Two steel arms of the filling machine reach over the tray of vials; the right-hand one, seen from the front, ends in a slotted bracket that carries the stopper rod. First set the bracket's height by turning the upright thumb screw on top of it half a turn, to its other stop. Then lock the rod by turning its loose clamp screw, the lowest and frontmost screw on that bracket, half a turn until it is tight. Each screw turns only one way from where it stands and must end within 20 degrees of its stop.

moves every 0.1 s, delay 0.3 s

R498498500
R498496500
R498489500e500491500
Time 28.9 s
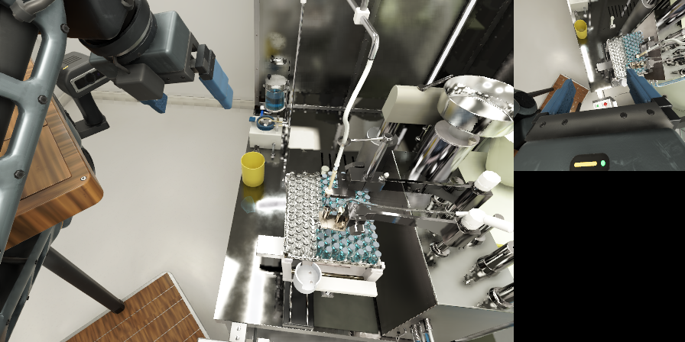C549 R478560332527587541596479480094e436565243

R499480500e500482500
R498474500e500476500
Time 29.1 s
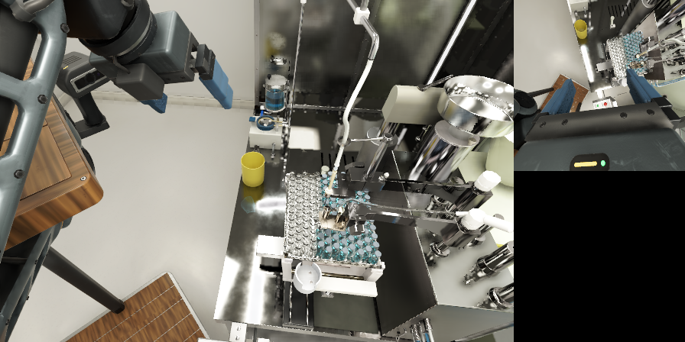C549 R478560332527587541596479480094e436565243

R498473499e500476501
R498476499e500478500
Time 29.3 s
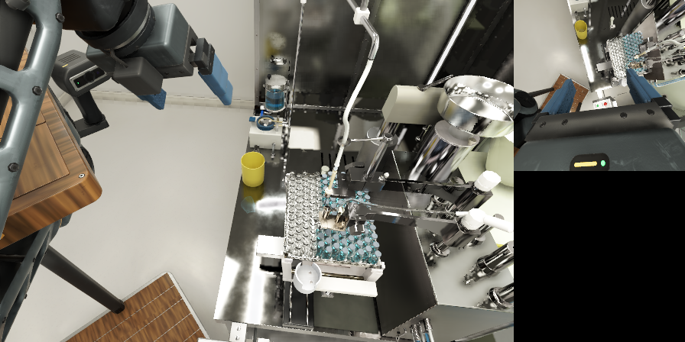C549 R478556332527587541596479480094e436561243

R498480500e500481499
R498487500e500486498
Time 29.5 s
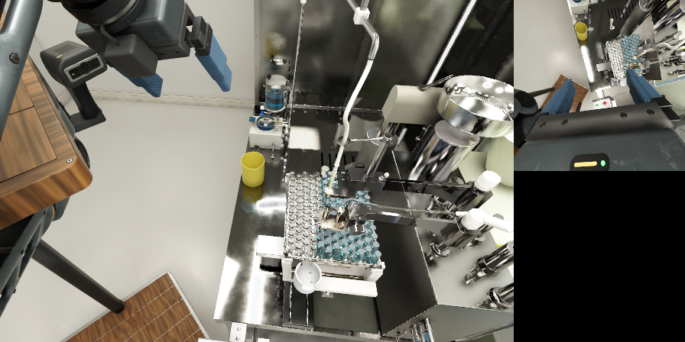C549 R478551332527587541596480480094e436556243

hold
hold
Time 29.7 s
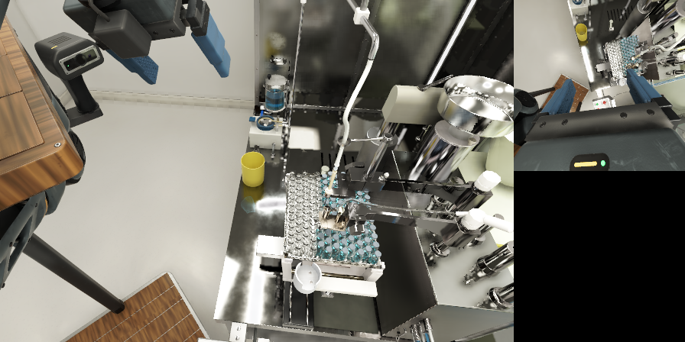C549 R478546332527587541596479480094e436552243

hold
hold
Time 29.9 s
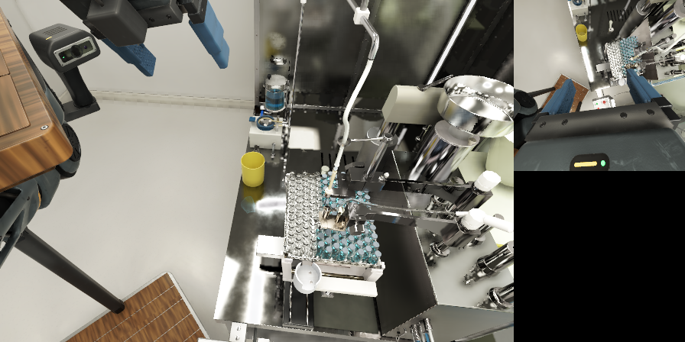C549 R477545332527587541596479480094e436551243

hold
R505499498499496498460
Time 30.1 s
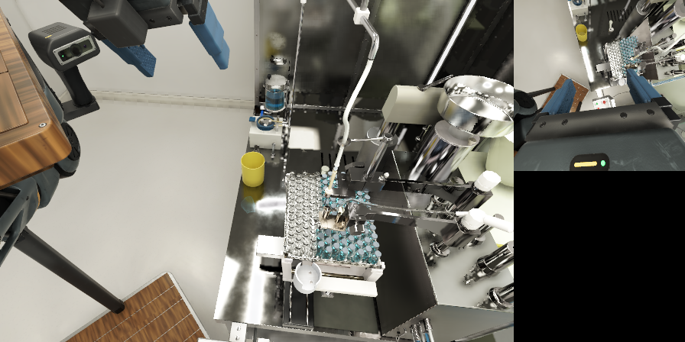C549 R478546332527587541596479480094e436551243

R512500497498492496460e504502501
R519504495496488493460e501502500
R522508494495484491500e508511499
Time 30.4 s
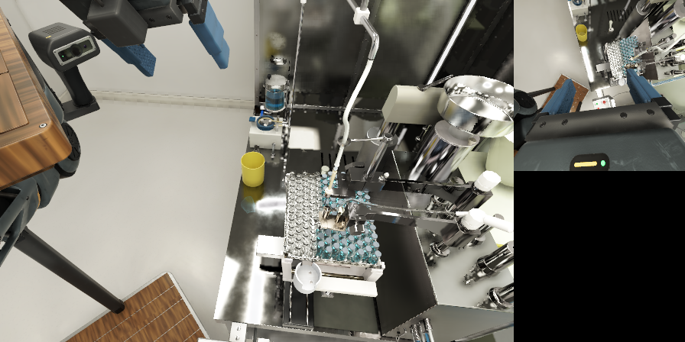C549 R478545332527587541596479480094e436551243

R525514493495479488460e520526500
R527520493494476486460
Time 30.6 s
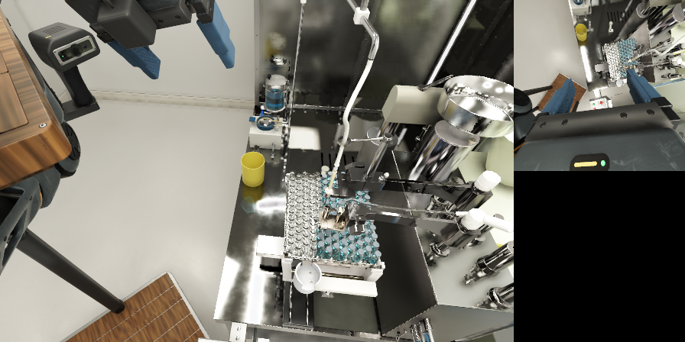C549 R481546331527587541596476488094e437551243

R524524493493476485460
R521526494493476484460
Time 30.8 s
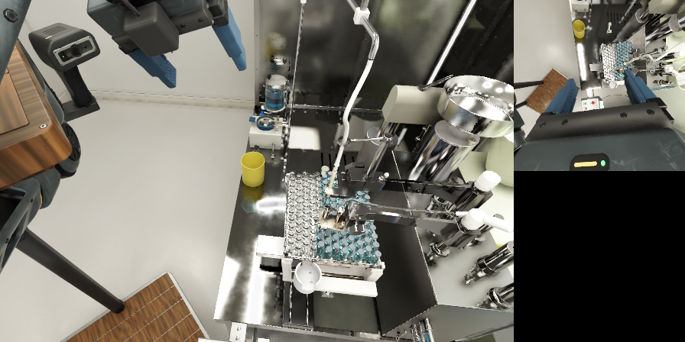C549 R486549330528587542595469502076e441556243

R517527495493476483460
R515529496493476483460
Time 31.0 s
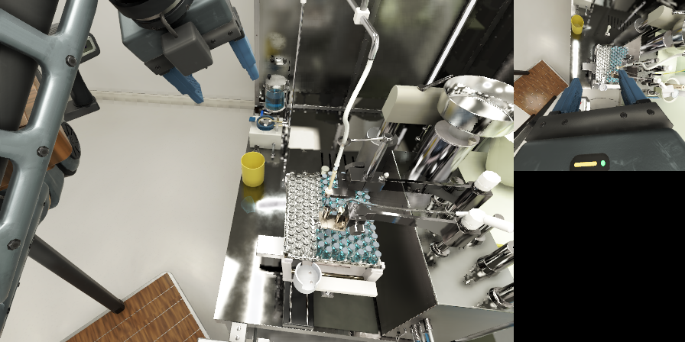C549 R493554328529586543589460520058e446565243

R513529497493477483463
R512529497493477483500e503542502
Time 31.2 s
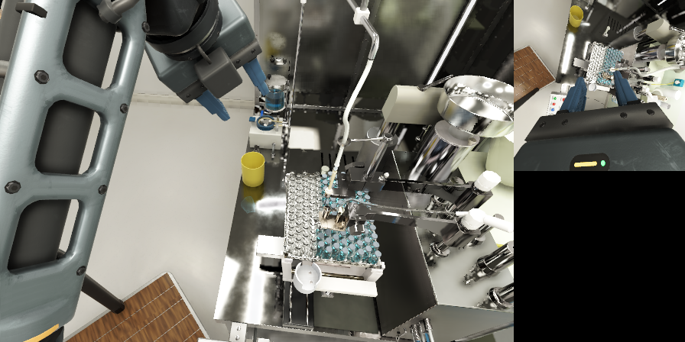C549 R497559327531584544579451537042e450574244

R511528497493477482500
R511528497493478481500
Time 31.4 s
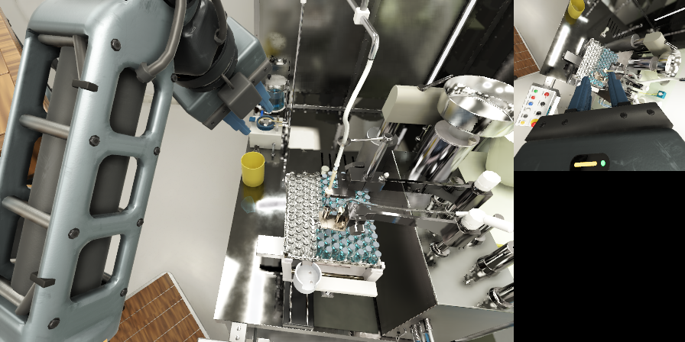C549 R500566327533582546565445552024e452584244

R510528498492478481500
R510526498492479481500
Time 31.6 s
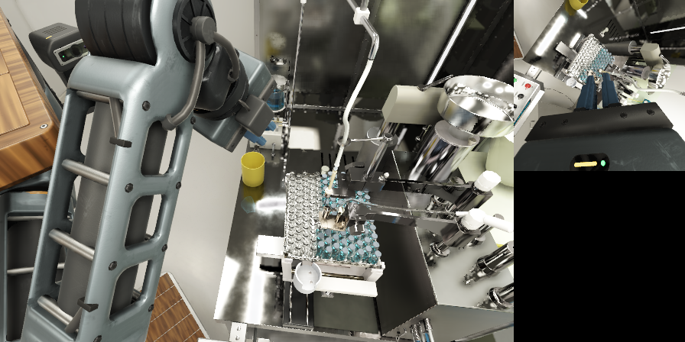C549 R503571326535581547553442562010e452588244

R509525498491479480500e492539506
R510525497491480479500e490538507
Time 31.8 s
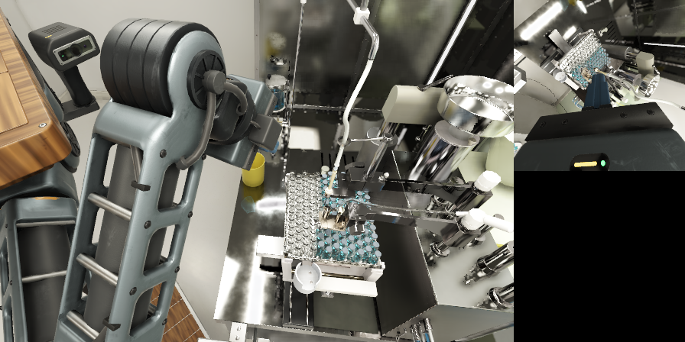C549 R506579325539578549529439574000e452602246

R509524498491481479500e488538508
R510522498491481479500
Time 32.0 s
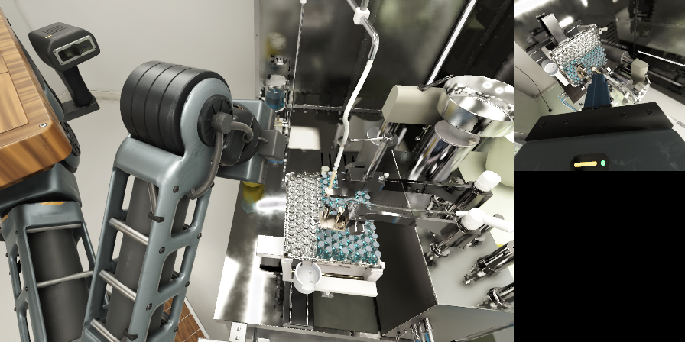C549 R508585325542575551508441580000e450611248

R509520498490482479500
R510520498489482478500
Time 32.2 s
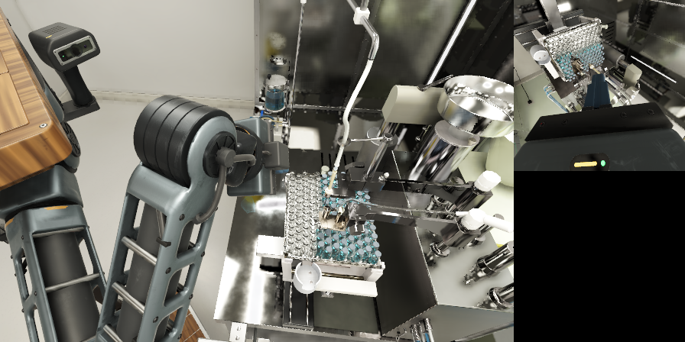C549 R511590325545572552488447584000e448619250

R510519498488483478500
R510518499488484478500e486530511
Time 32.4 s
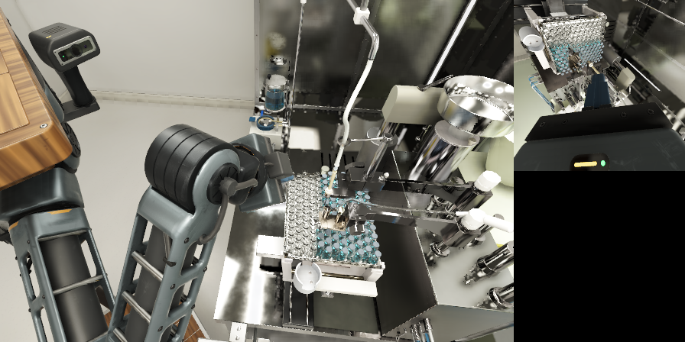C549 R513595324548569554469456584000e446627252

R509517499488484477500e484527510
R509516499488485477500e486528514
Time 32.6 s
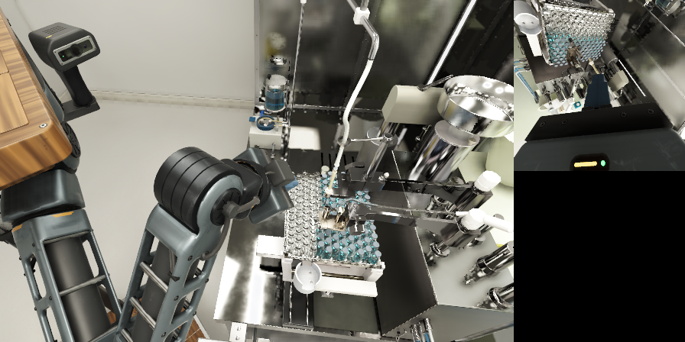C549 R515600324552565555452469582000e443633255

R510514498487486477500e489529519
R510513498486486477500
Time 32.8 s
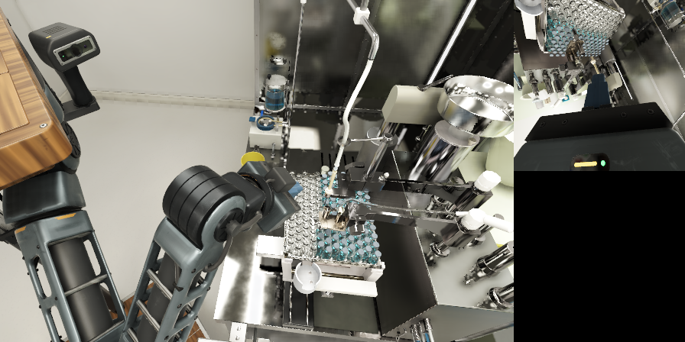C549 R517603324555562556442480579000e442636256

R510513499485487477500
R509513499485488477500
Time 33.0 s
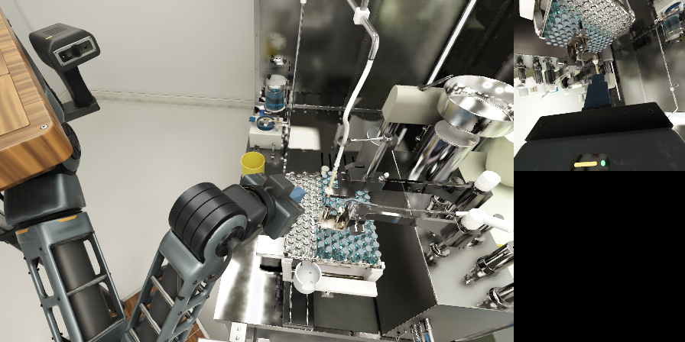C549 R520608324559557557430502571000e437646261

R509512499485489477500
R509510499485489477500
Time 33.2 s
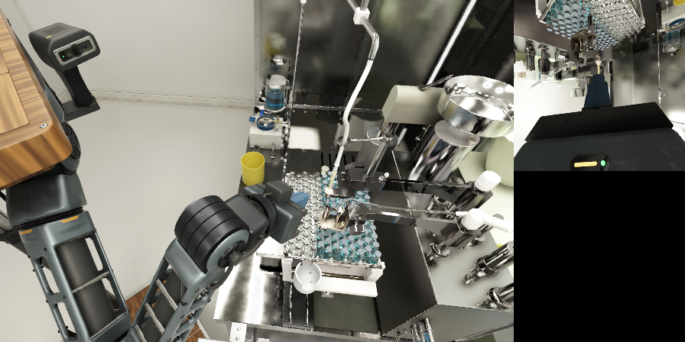C549 R523611323562553558425521562000e435650264

R509509500484490477500e487515511
R509509499483490477500e487513510
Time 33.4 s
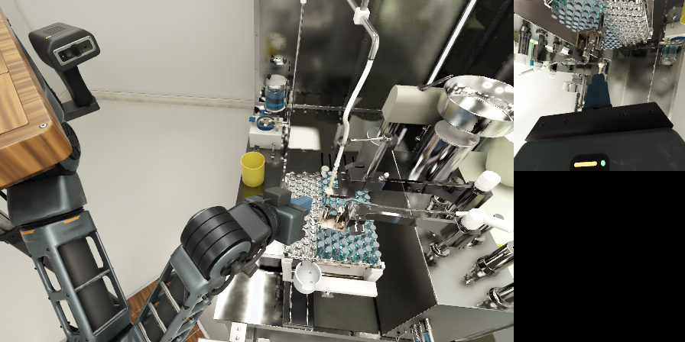C549 R525614323566549558425540552000e432655268

R508509499482491477500e488513511
R508508500482492477500e489513512
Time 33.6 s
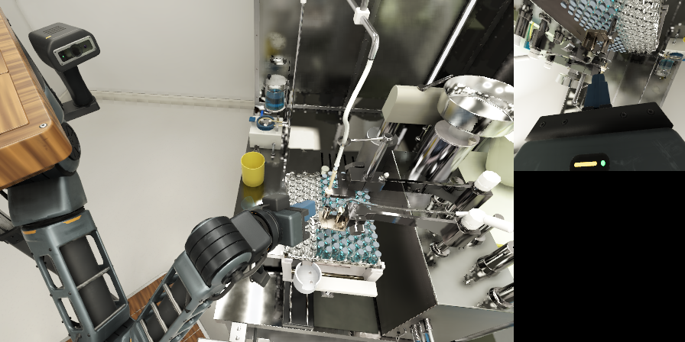C549 R527616324568544558429557541000e430658270

R508507501482493477500e490512512
R508506501482493478500e490510511
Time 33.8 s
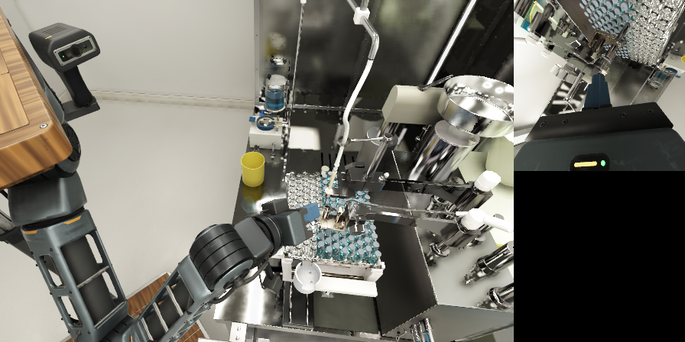C549 R529618323571540558437572528000e427661273

R507504501484494480500e492508509
R505503501486495483500
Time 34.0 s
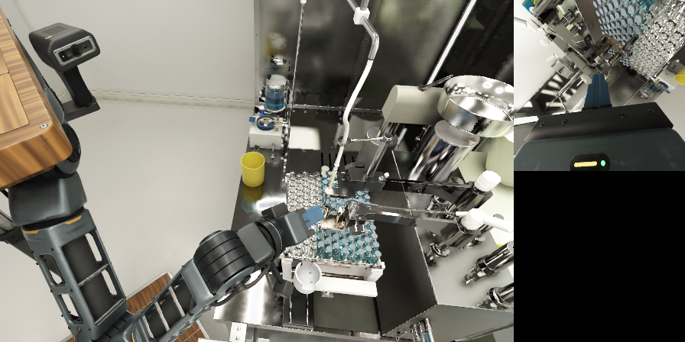C549 R531620324574535557449585514000e425663275

R504502500489497487500
R502501500492498491500
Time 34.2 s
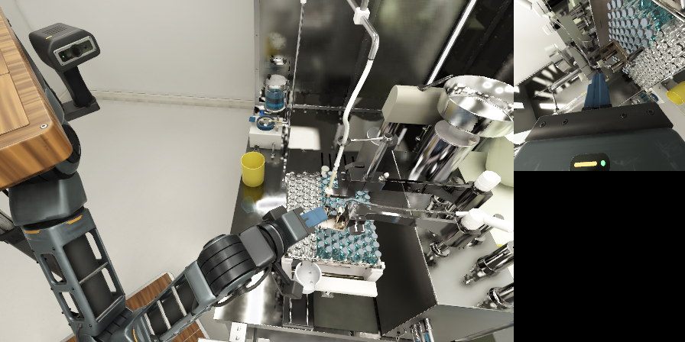C549 R533622324576531557462593500000e423665277

hold
hold
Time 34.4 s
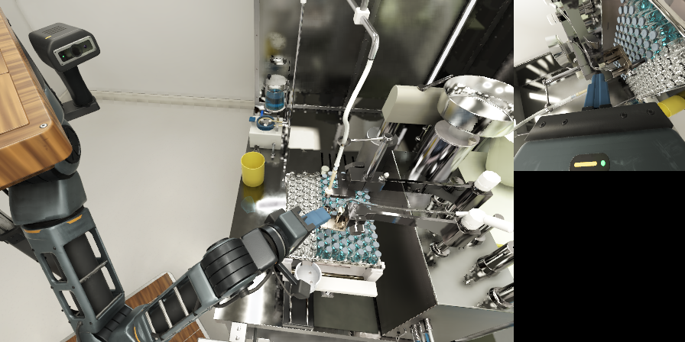C549 R534623324578527557473596490000e422666278

hold
hold
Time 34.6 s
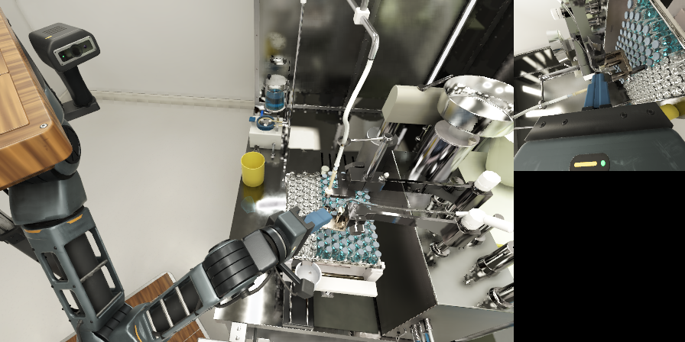C549 R535623324578526556478597486000e422667279

hold
R498497500
R497496499
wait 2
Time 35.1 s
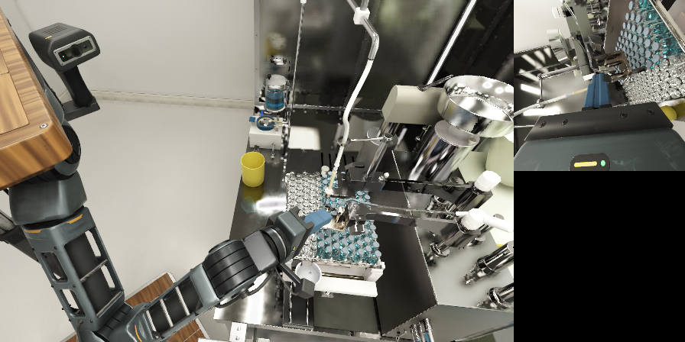C549 R535623324579526556479597485000e422667279

hold
R506504508499500499500
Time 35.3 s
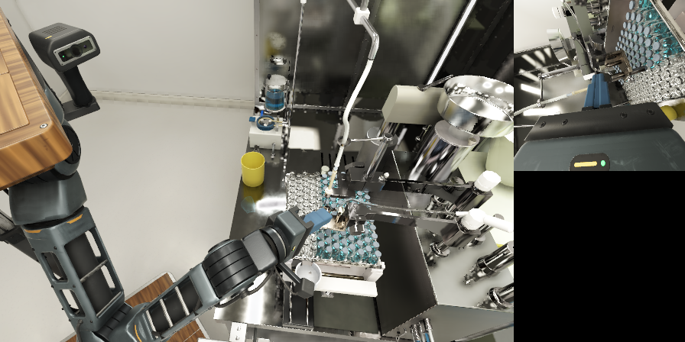C549 R535623324579526556479597485000e422667278

R513509515
R514509515
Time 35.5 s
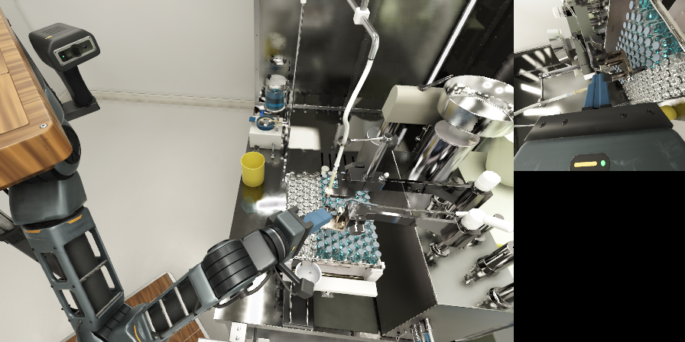C549 R535623324579526556479597485000e422667278

R512505510
R512503508
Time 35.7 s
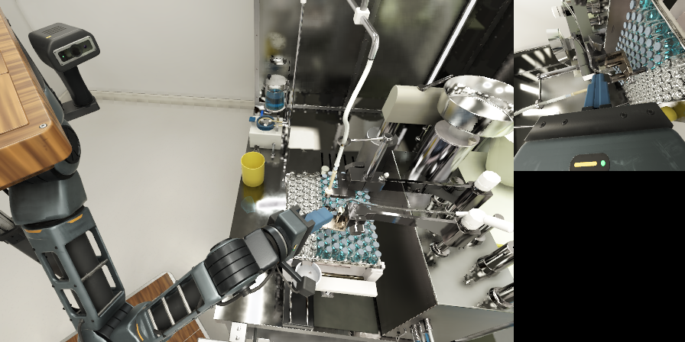C549 R538625327579526556479597484000e424667280

R512502508
R511502507
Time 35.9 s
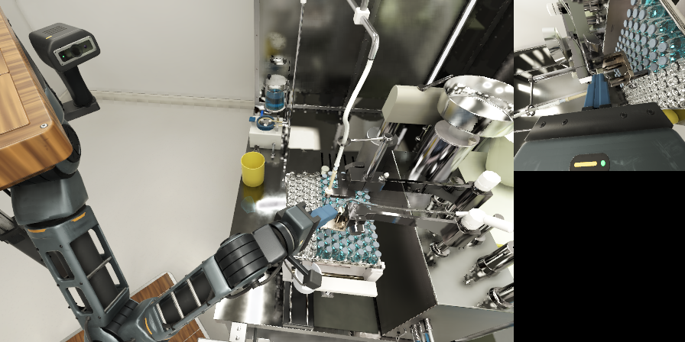C549 R540626329579526556479597484000e424667281

R514503509
R516503508
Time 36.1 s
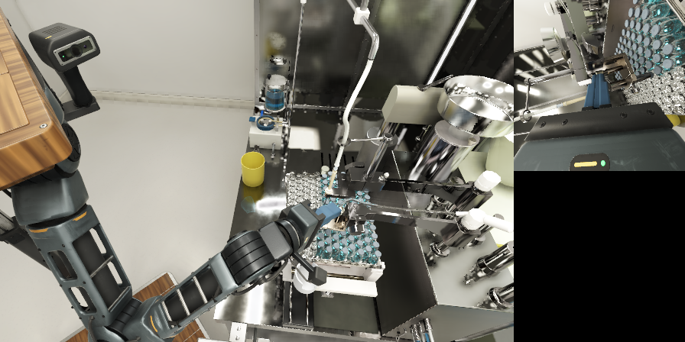C549 R542627330579526556479597484000e427667281

R517503506
hold
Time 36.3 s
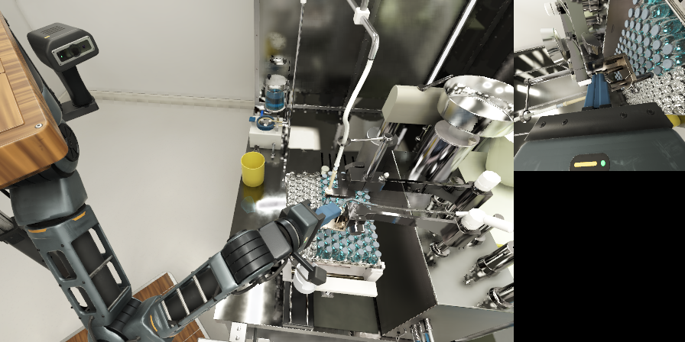C549 R542627330579526555479597484000e427667281

hold
R520503506
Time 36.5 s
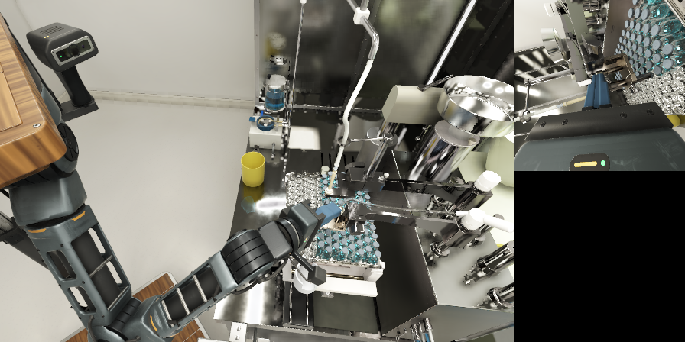C549 R542627330579526556479596484000e427667281

R522504506
R500500501500500500510
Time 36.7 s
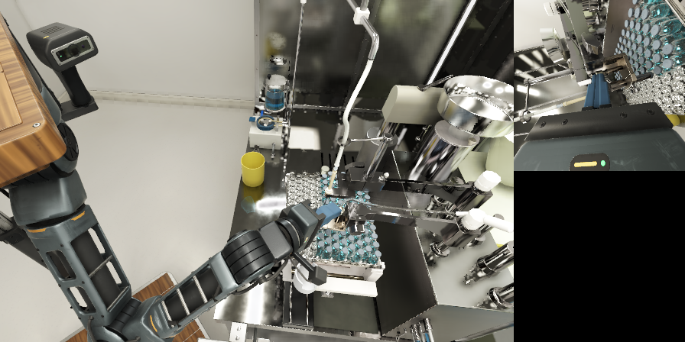C549 R542627330578527556479596484000e427667281

R497500504500500500505
R499499503500500500500
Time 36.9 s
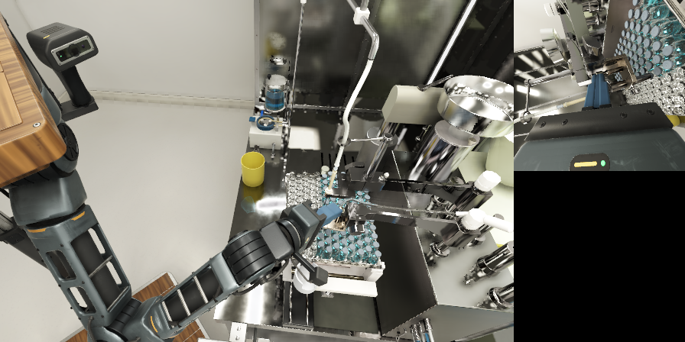C549 R543627329579527556479596484000e428666280

hold
R500499501
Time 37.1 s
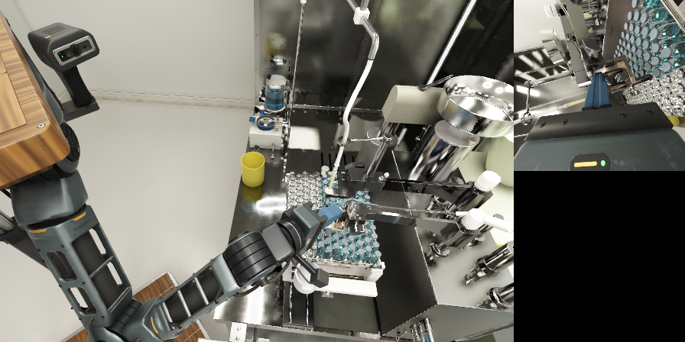C549 R542627330579527556478596484000e427667281

hold
R501498501
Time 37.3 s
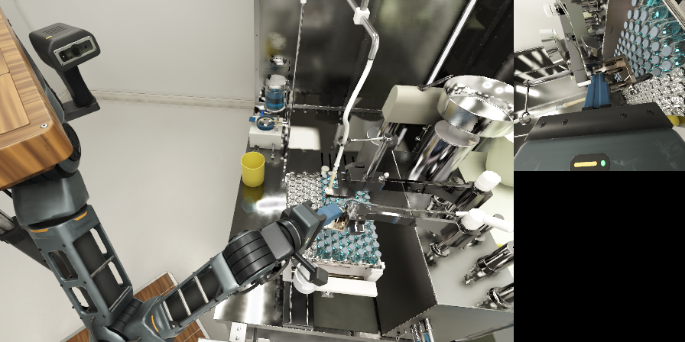C549 R542628330578527556478596484000e427667281

R507499503501500499500
R511500504502500499500
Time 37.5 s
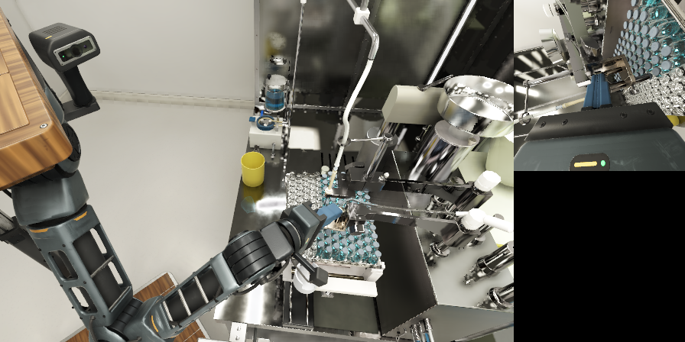C549 R542628330579527556478596484000e427667281

R513501502
R511500499
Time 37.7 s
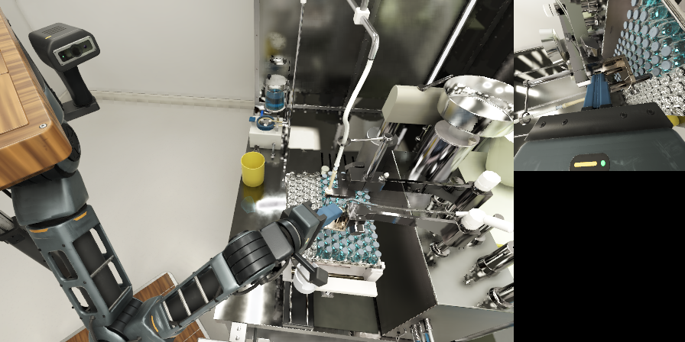C549 R542627330578527556479596484000e427667281

R504498496
R495496494500503499500
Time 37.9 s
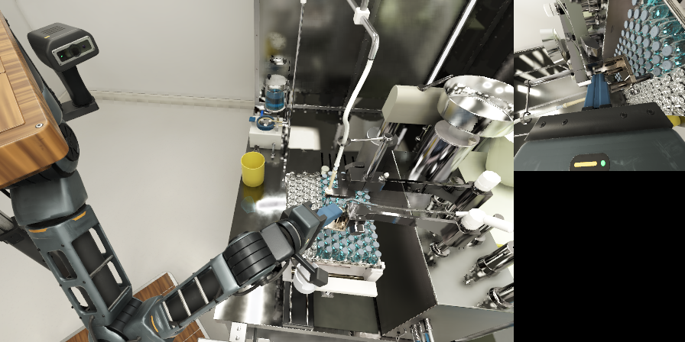C549 R542627330578526557479597485000e427667281

R492495496499509500500
R490496500499515502500
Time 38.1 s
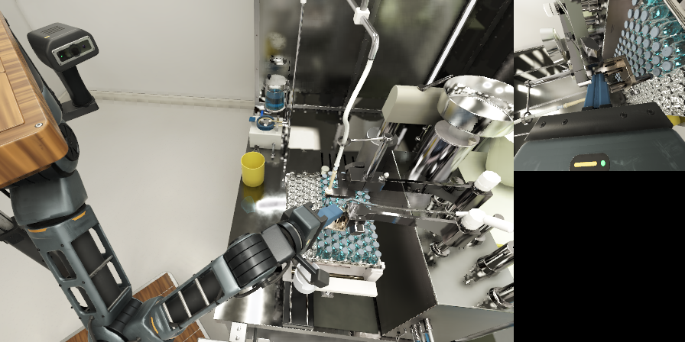C549 R542627330578526557479597485000e427667281

R493497503499519503500
R495498504499519503500
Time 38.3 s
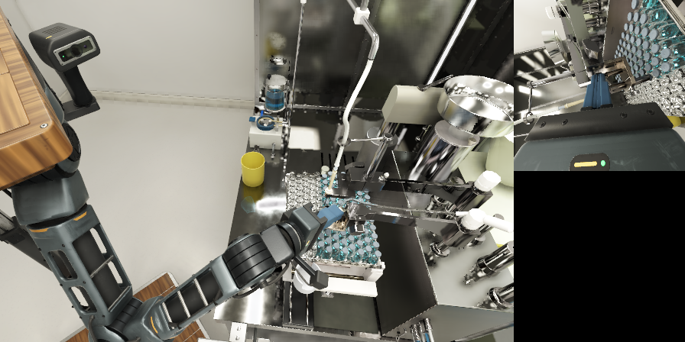C549 R541627329581526553478596486000e426668283

R496498505499519503500
R498498504499519503500
